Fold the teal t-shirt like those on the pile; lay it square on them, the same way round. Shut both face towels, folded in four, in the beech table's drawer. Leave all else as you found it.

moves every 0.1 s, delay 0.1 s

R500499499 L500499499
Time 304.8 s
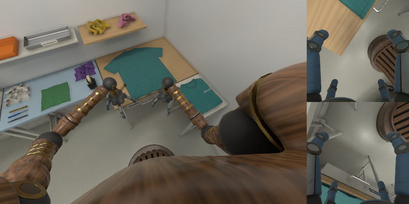C561 R525723371500600500405500469196t500390679i609500679m500609679r391500679e585667287 L435706356500600500595500531195t500610679i610500679m500390679r390500679e375641271 E482561

E509496
E533487
E565474
E598461
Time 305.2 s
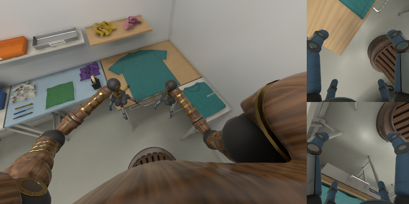C560 R535723369500600500403500477196t500390679i609500679m500609679r391500679e588667280 L444707360500600500597500523195t500610679i610500679m500390679r390500679e378642280 E486560

E621451
E632447
E627449
E608456
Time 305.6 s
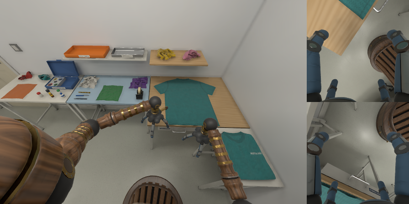C548 R596727331500600500404500527196t500390679i609500679m500609679r391500679e599671228 L513710368500600500596500473195t500610679i610500679m500390679r390500679e416645331 E516548

E576469
hold
hold
hold
